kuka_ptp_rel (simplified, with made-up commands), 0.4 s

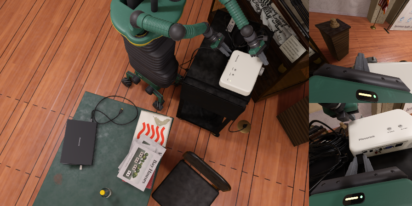R joints 5 66 56 106 41 -61 116, 612 103 369, 81 16 -56, 19 -98 1, 22. L joints 2 63 12 57 128 -8 44, 852 151 425, 81 -4 -58, -5 -100 1, 0. Torso joints 828. Base. Camera 807 -934 1819, -23 27 -93, 78 63 -1

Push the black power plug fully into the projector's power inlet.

R: PTP_REL {A1 0.26, A2 -0.11, A3 -0.01, A4 0.06, A5 -0.26, A6 0.55, A7 -0.24}
R: GRIP(40.8)
L: PTP_REL {A1 0.01, A2 -0.09, A3 -0.07, A4 0.15, A5 0.01, A6 0.10, A7 0.05}
L: GRIP(0.1)
